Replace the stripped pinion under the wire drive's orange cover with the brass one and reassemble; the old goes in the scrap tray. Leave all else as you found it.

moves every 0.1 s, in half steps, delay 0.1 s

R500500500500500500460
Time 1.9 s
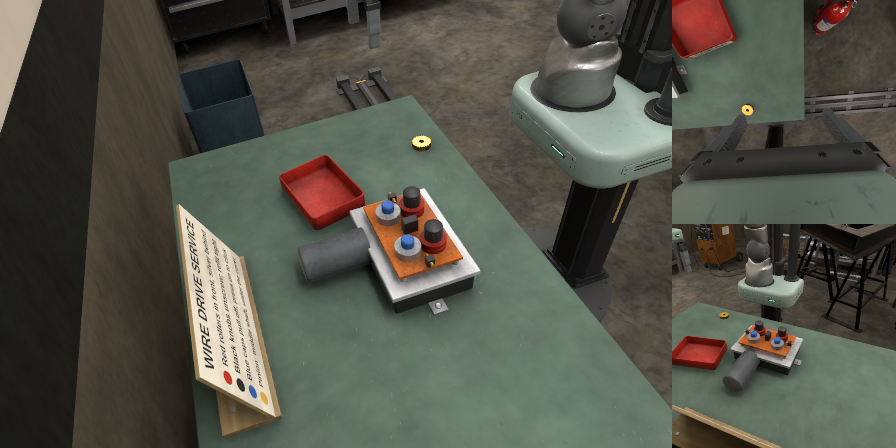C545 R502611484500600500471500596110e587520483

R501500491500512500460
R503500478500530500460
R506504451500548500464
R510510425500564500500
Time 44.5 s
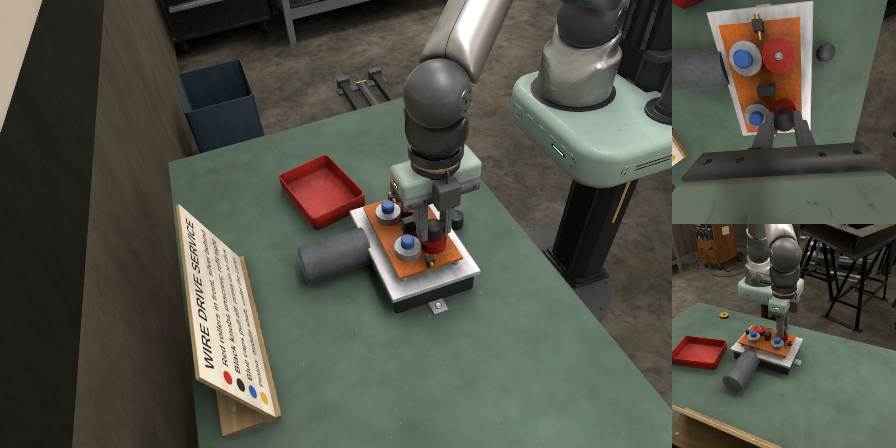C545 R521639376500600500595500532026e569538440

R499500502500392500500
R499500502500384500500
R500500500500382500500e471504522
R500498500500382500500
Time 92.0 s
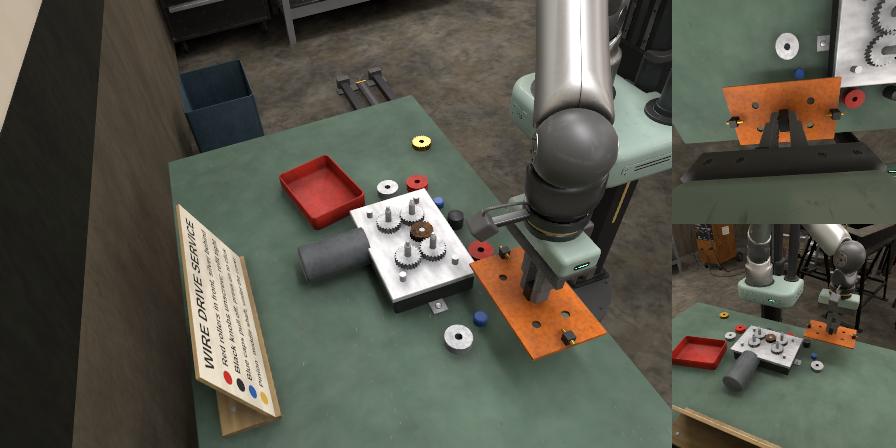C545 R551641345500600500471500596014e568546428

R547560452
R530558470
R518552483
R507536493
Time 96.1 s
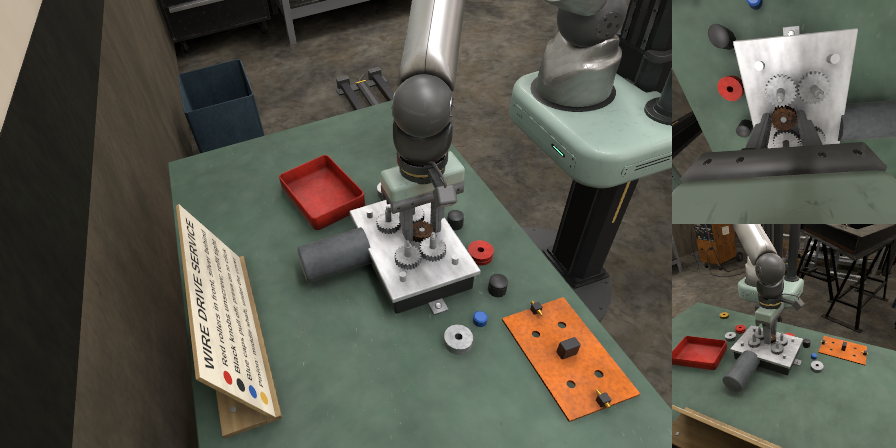C545 R518649386500600500404500471037e546545459

R501464498
R497450501
R485444512
R469450525
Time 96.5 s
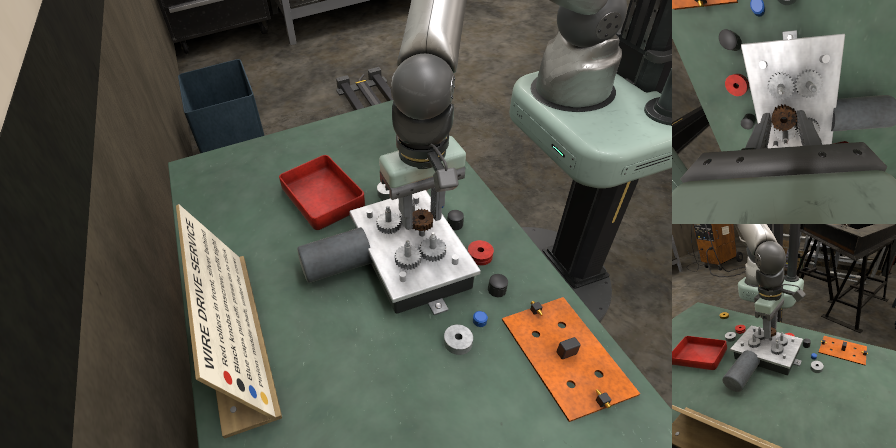C545 R517640386500600500404500471037e548543461

R449468540
R434488555
R425504561
R425514561e469520535
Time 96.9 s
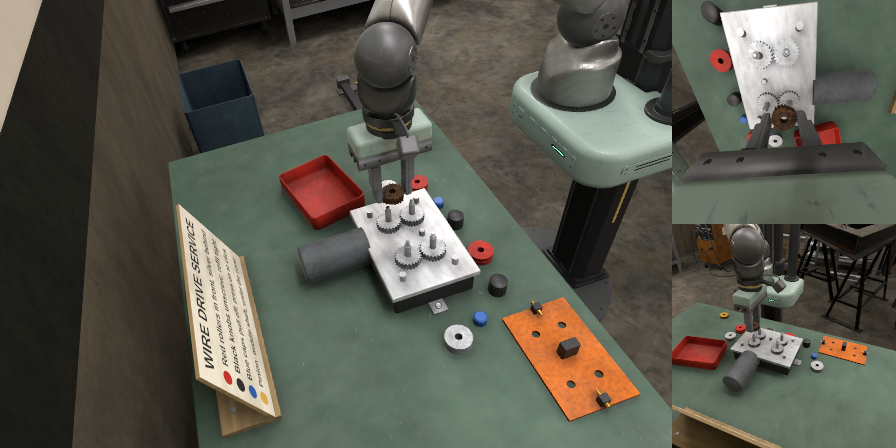C545 R505635396500600500404500471037e548541467

R427526559
R430532557
R438536550
R445540543
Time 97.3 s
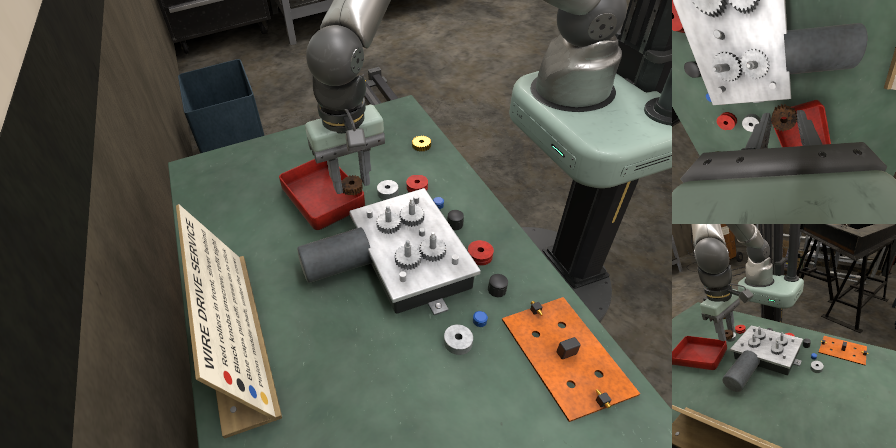C545 R490641408500600500404500471037e541546474

R459540533
R473536523
R487526513
R494518506
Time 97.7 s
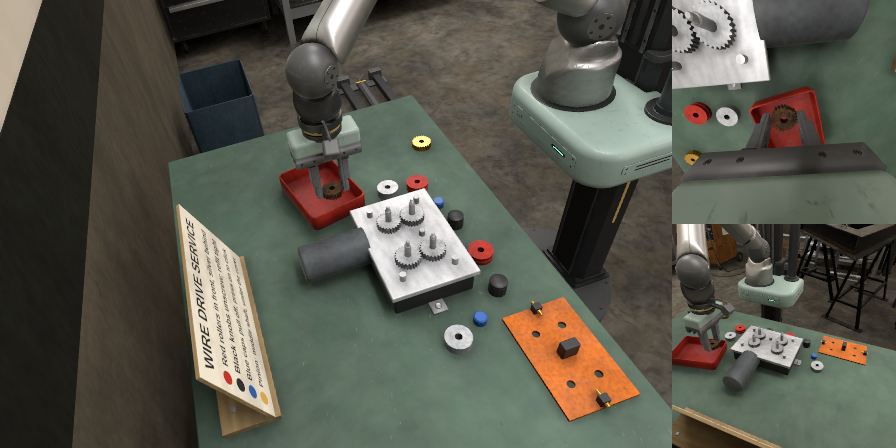C545 R482649415500600500404500471037e536552476

hold
R500502500
hold
hold
R500510500
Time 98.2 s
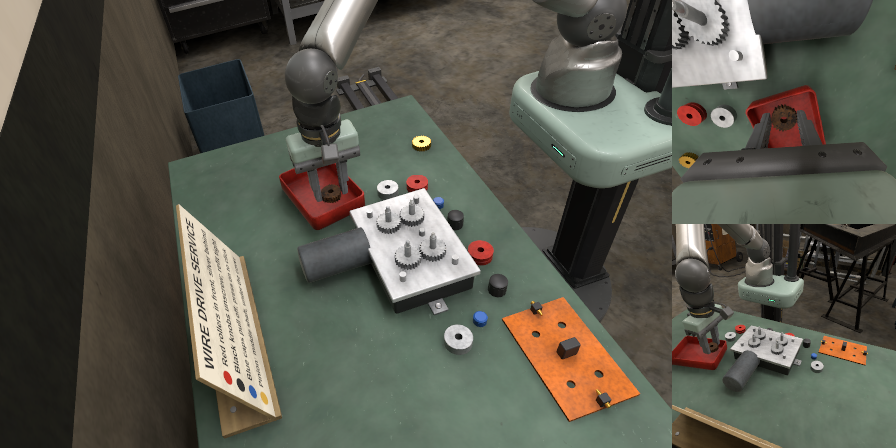C545 R481651415500600500404500471037e535553476

R500522500
R500534500
R500538500
R500530500
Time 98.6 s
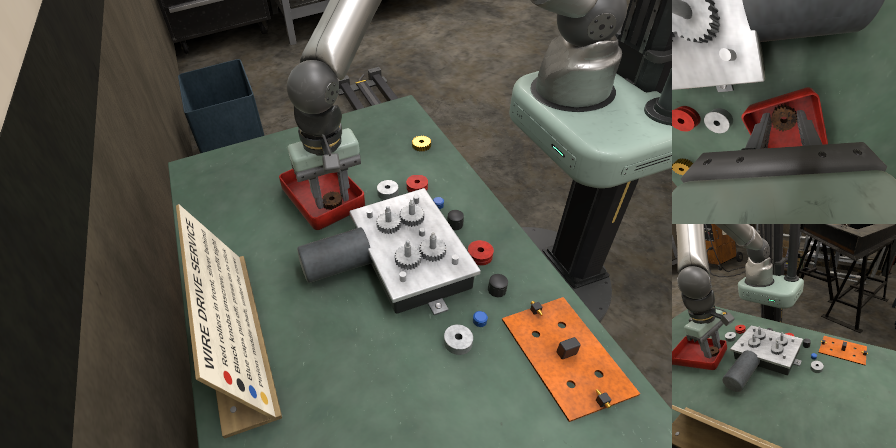C545 R481656415500600500404500471037e534554476

R500516500
R500506500
R500506500500500500510
R500504500500500500508
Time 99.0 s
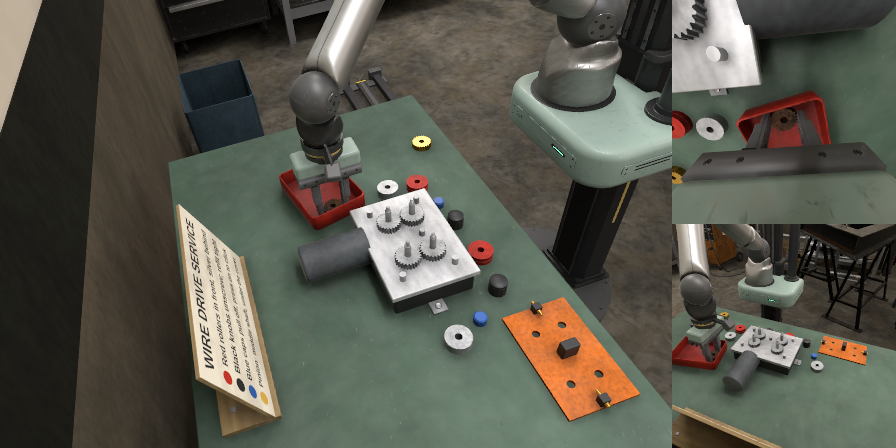C545 R481660415500600500404500471037e532556475

hold
hold
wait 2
R500486500
R503468502500500500505
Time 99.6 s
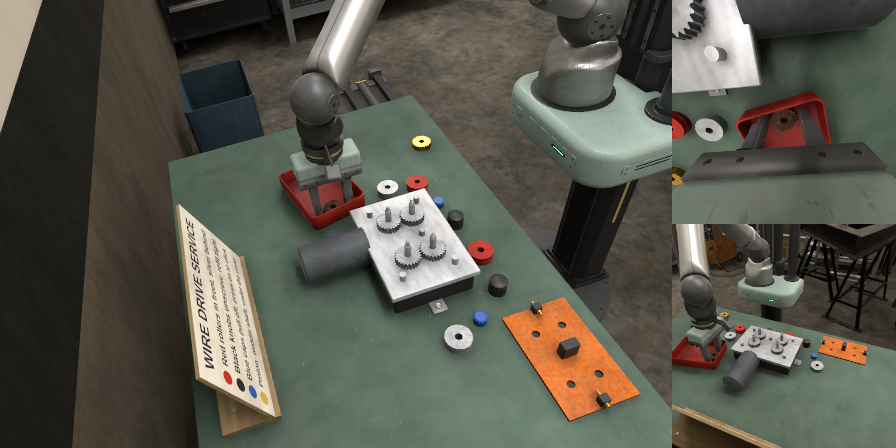C545 R481660415500600500404500471045e532557475

R514450512
R527442525
R545450545
R561468560e554446548
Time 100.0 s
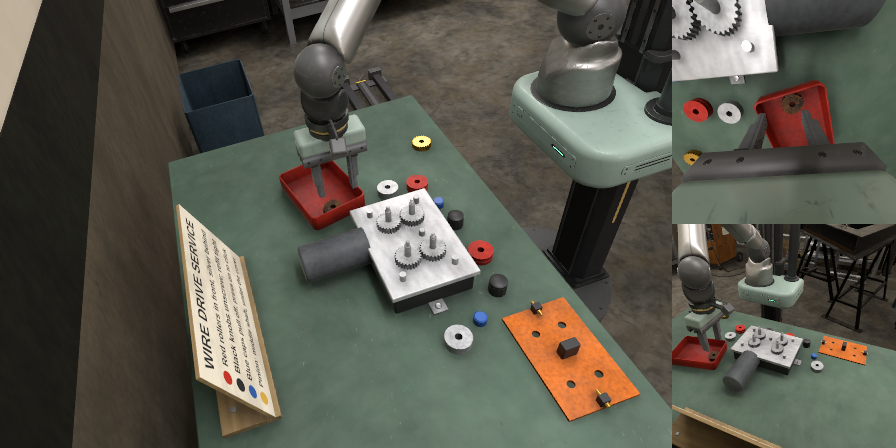C545 R485649419500600500404500471050e537550478

R569484566
R572494568
R572502568
R572506568
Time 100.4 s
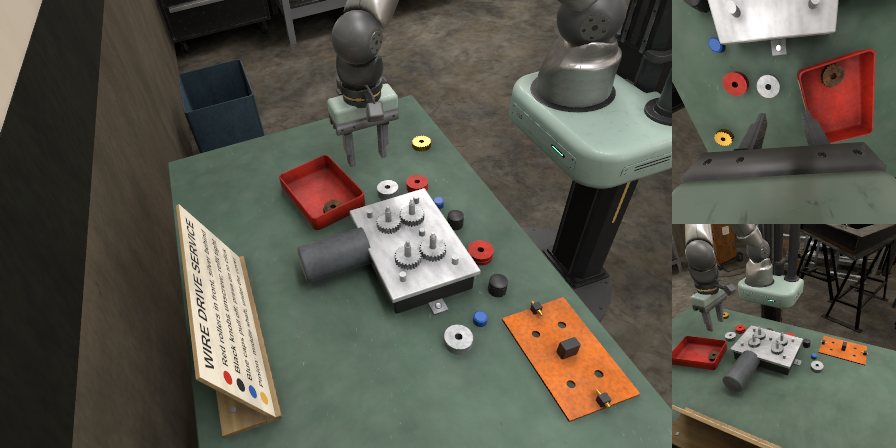C545 R501646434499600500404499471050e550538488

R570512568
R569514566
R564518562
R560518557
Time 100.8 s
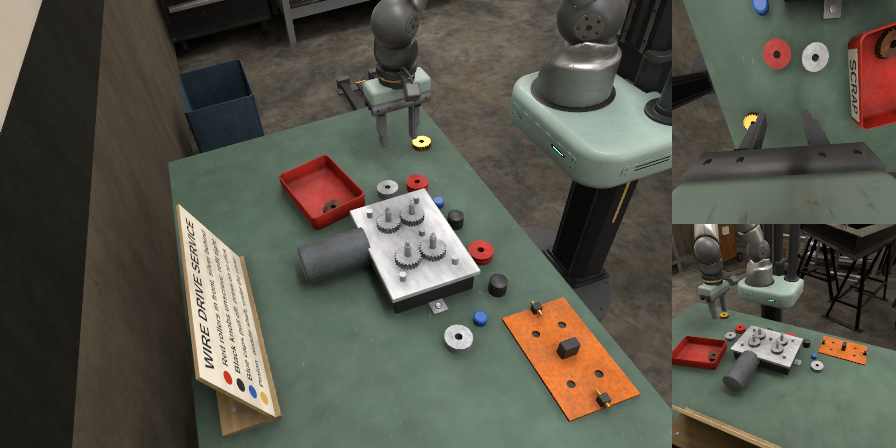C545 R516649449499600500404499471050e564530493

R548518547
R537518535
R523516523
R513510513
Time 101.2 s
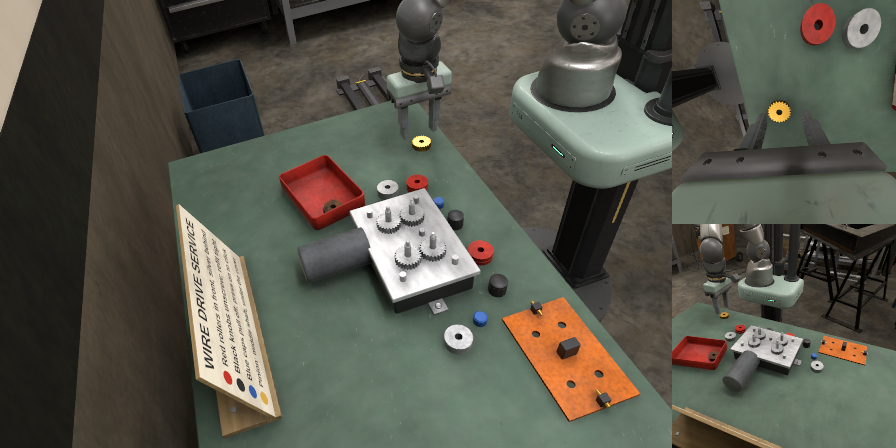C545 R526653458500600500404500471050e572526495

hold
R500502500
hold
hold
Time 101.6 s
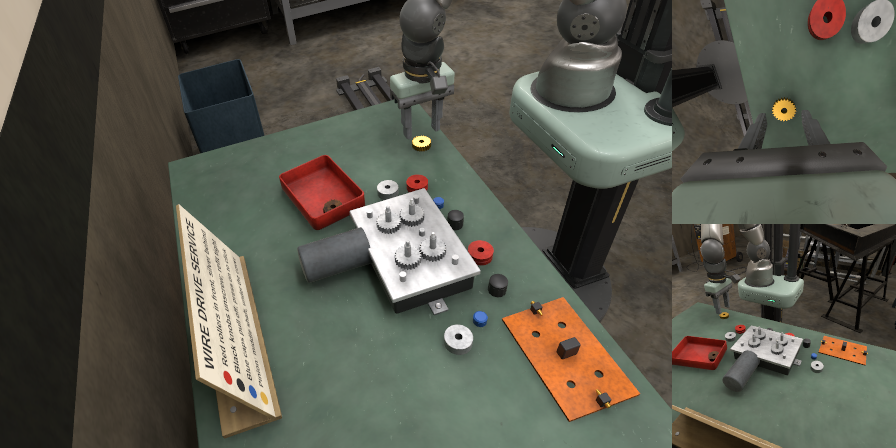C545 R527654459500600500404500471050e573526495

R501516498
R501534498
R498534499
R500524500
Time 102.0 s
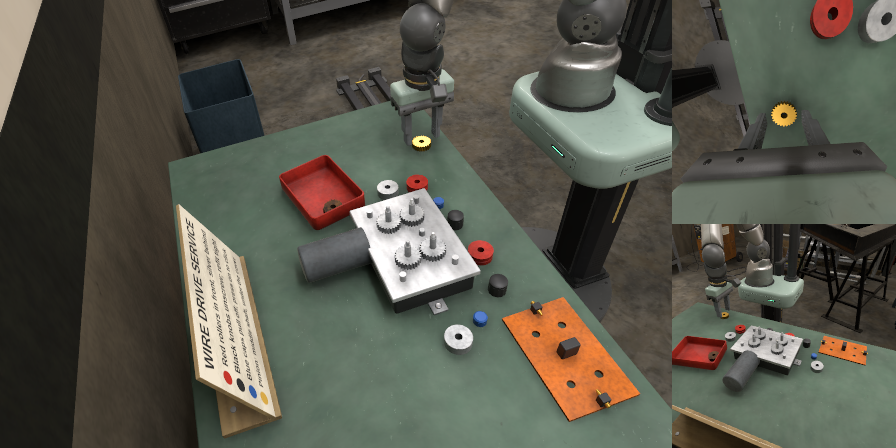C545 R527659459500600500404500471050e569527495

R500514500e483508508
R500508500e488506507
Re496502502
hold
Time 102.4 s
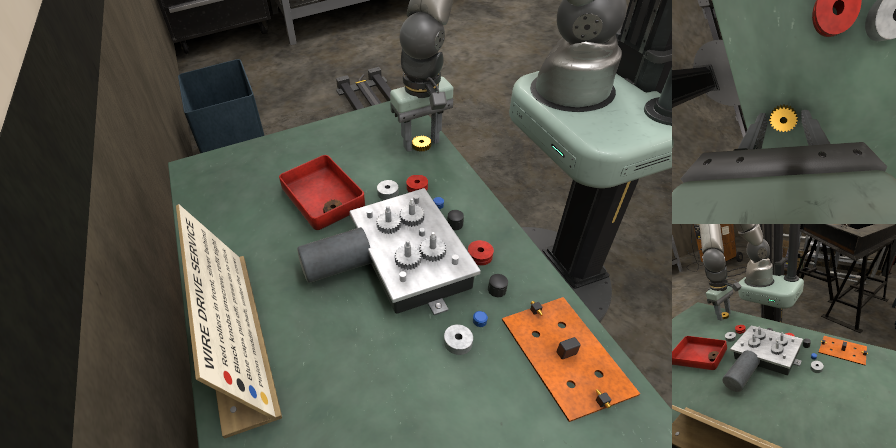C545 R527661459500600500404500471050e565529496

hold
R500500500500500500460
R500500500500500500460
R500500500500500500460
R500500500500500500490
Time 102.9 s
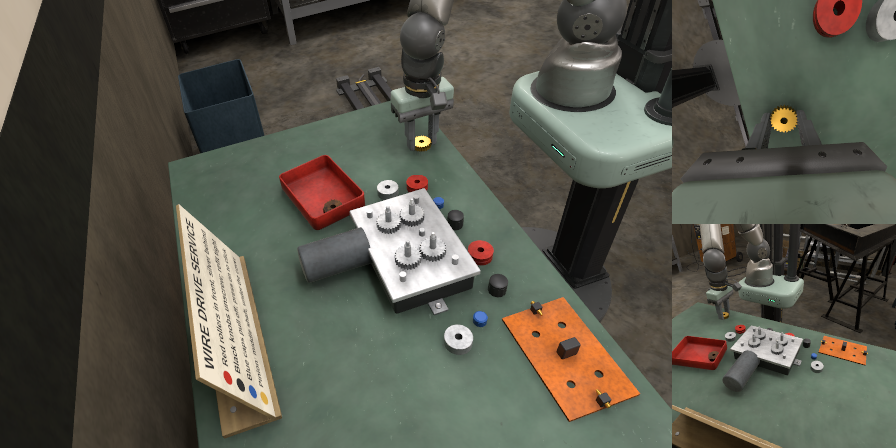C545 R527661459500600500404500471036e565529496

R500500500500500500490
R500500500500500500490
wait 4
R500492500
R499482497
R497466479
R494452455
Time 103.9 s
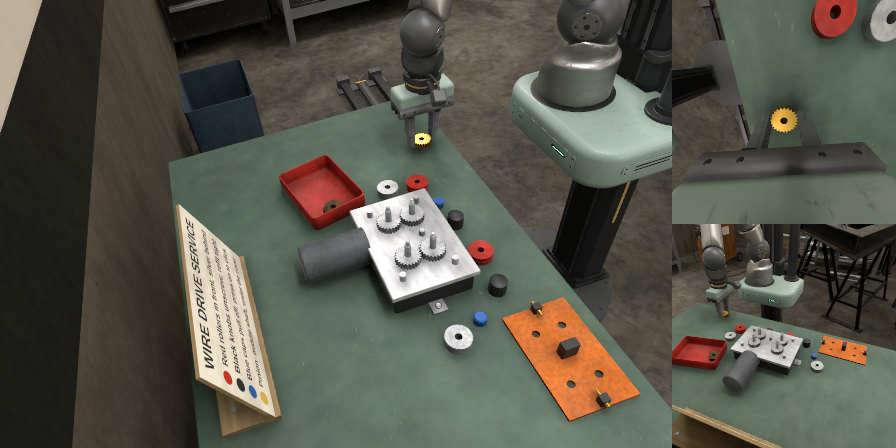C545 R527659458500600500404500471036e567529496

R490444428
R490444411
R488448403
R488452400
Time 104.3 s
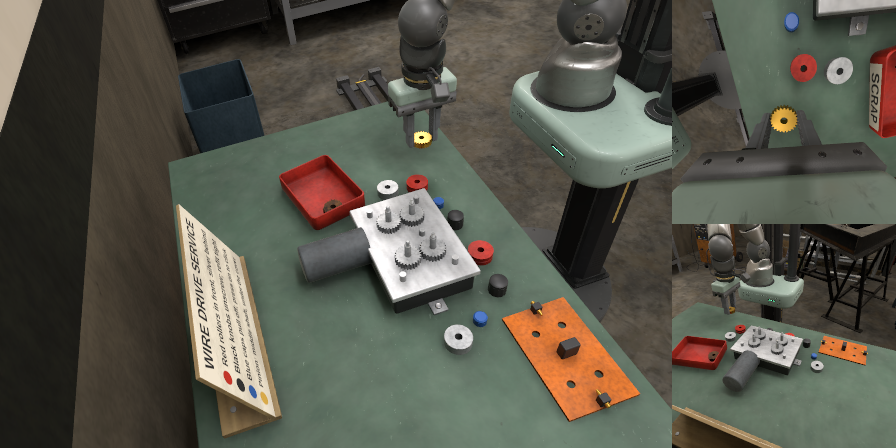C545 R525647442500600500404500471036e570526491

R487456397
R488460396
R488466396
R486470395
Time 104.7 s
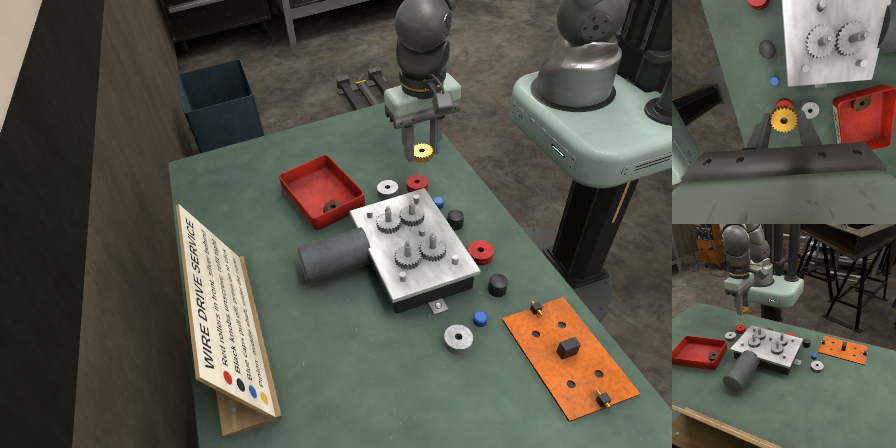C545 R522637419500600500404500471036e565528483

R486480392
R486492392
R488512403
R490532418
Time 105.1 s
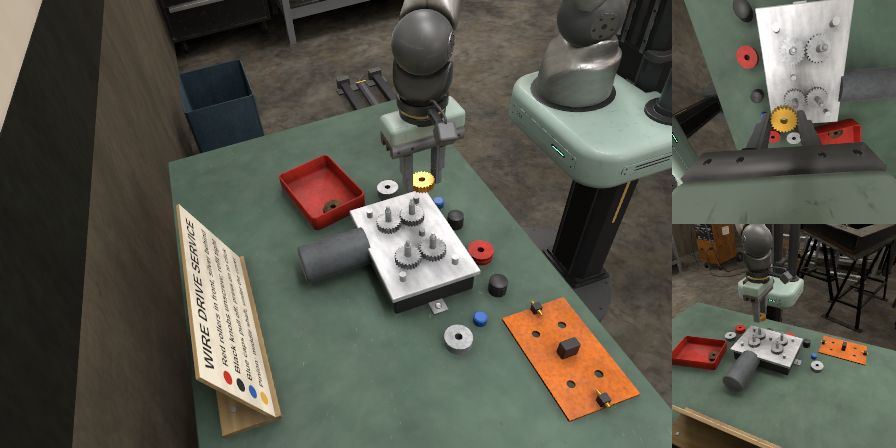C545 R519634395500600501404500471036e555535471

R494544448
R497546476e473528479
R499532494
R501518498
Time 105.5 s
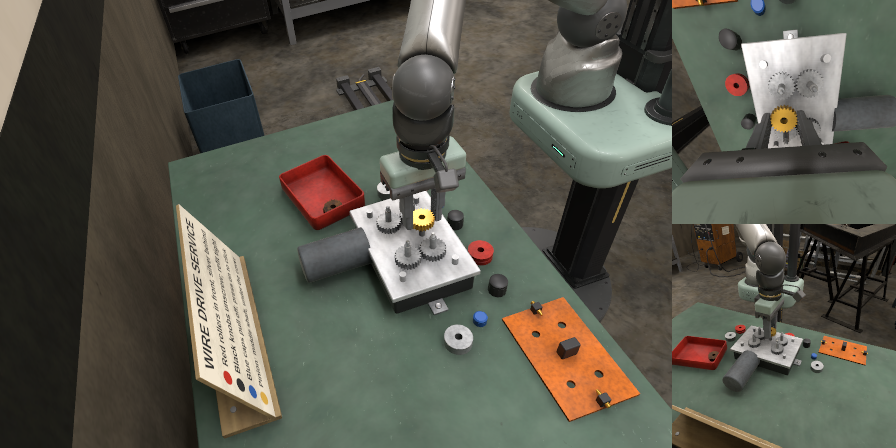C545 R518643386500600500404500471036e547543461

hold
hold
R499500502
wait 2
R500502500
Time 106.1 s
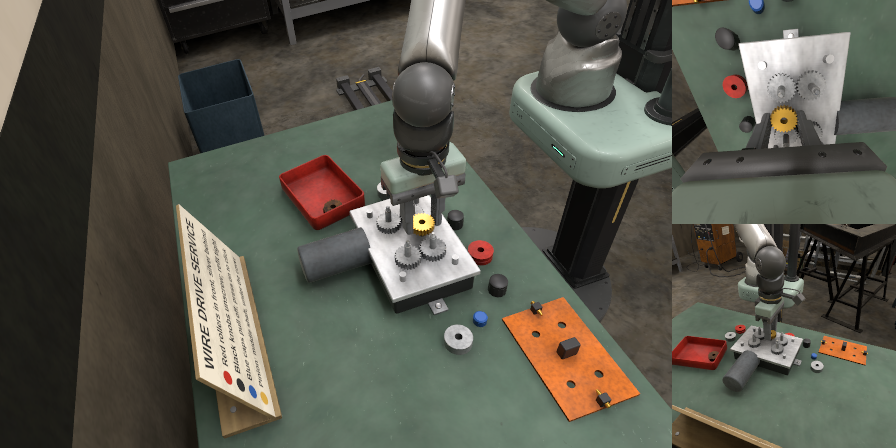C545 R518645386500600500404500471036e546544461

R500504500
R500508500
R500510500
R500512500
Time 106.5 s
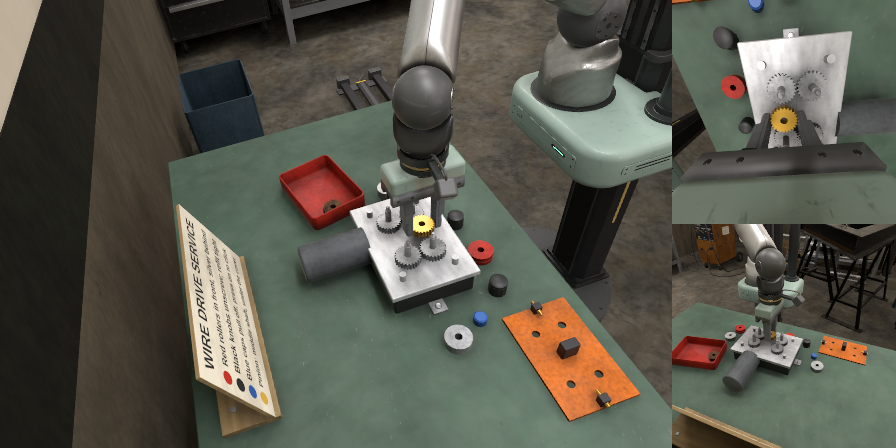C545 R518646386500600500404500471036e546545460

R500512500
R500510500
R500506500
R500504500500500500510
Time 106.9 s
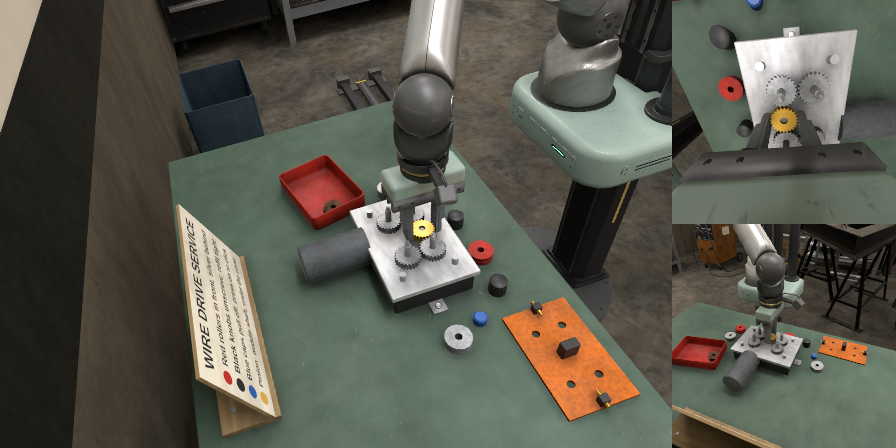C545 R518649386500600500404500471036e545546460

hold
hold
R499500502
hold
hold
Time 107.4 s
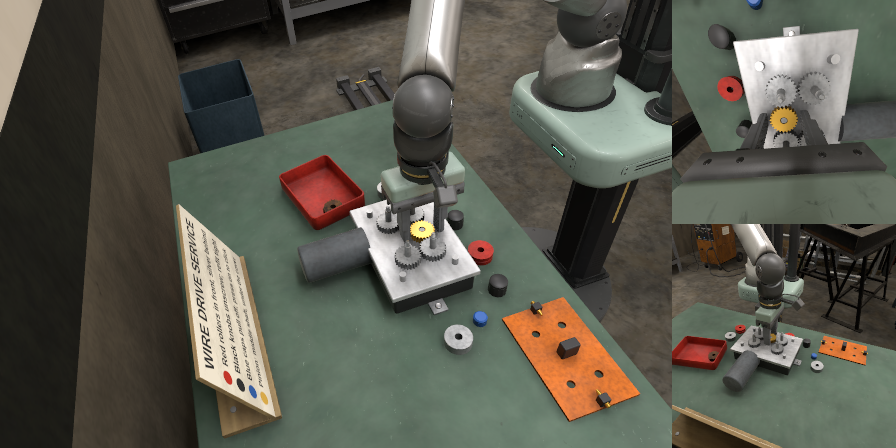C545 R518649386500600500404500470046e545546460

R500498500
R500484500
R502468497500504500480
R513450485500526500500
R530440467500550500500
